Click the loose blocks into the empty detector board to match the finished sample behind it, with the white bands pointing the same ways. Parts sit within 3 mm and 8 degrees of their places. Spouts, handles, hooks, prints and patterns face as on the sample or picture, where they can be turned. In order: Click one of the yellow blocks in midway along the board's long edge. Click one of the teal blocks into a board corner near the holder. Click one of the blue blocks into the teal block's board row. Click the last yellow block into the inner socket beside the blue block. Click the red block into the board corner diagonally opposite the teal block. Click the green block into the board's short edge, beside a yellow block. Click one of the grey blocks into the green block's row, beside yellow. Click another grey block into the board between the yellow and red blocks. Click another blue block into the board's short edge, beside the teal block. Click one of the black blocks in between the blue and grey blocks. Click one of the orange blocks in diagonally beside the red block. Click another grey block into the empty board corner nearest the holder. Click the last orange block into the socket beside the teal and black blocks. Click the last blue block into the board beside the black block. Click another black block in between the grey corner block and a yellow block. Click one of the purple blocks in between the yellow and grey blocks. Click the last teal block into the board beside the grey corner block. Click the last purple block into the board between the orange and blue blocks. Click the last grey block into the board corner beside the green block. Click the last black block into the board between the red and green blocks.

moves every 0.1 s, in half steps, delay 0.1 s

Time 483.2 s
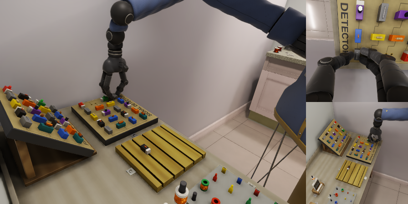C528 R461607466496600497426496433015t500481676i515518678m485518678e551486527

R503466496i500501500m500501500
R504462491t500498501i500502501m500502501e502484490
R511470477i500502501m500502501e499484485
R520480456t500497501m500502501
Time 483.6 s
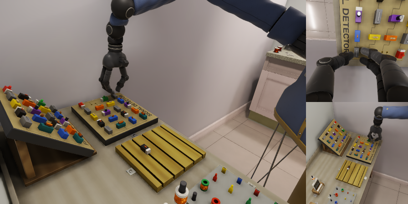C528 R461600465496600497426495433017t500480676i515519678m485519677e552482527

R534490426501500497500i500501500
R543494404i500501500
R549498389e477498456
R552498386502500499500e476496449
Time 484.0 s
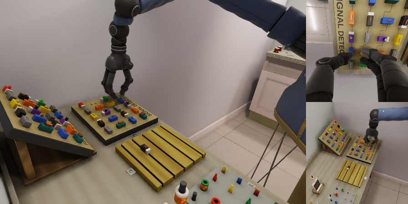C528 R469599448497600498426496433020t500478676i515521678m485520678e550480522

R552496386e474500446
R552498386501500497500e474502441
R552498386e474504441
R550498387e474504437
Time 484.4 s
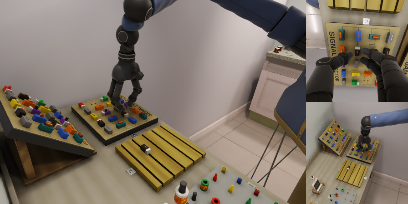C528 R480599424498600499425498433021t500478676i515521678m485521678e546478510

R551498389e476502431
R552498386501500497500e475504425
R553498383e475508421
R551502389501498497500e478510422
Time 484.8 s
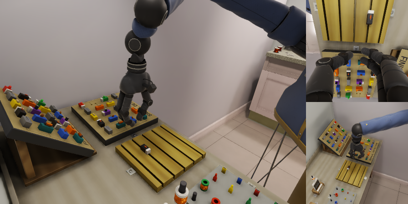C528 R491599399499600500425499433021t500478676i515521678m485521678e541478494

R546506402e481512429
R538508416e483514437
R524508443e489514456
R515506472
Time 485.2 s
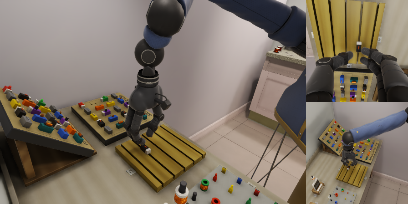C528 R500600379500600501426500433021t500478676i515521678m485521678e537479478

R506502490
R503500496
hold
R502498499
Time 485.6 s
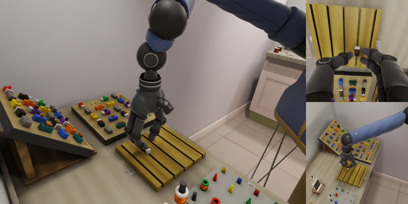C528 R501601377500600500426500433021t500478676i515521678m485521678e536480475

R502498499
R502504499
R502512499
R502522499502500499500
R502526499
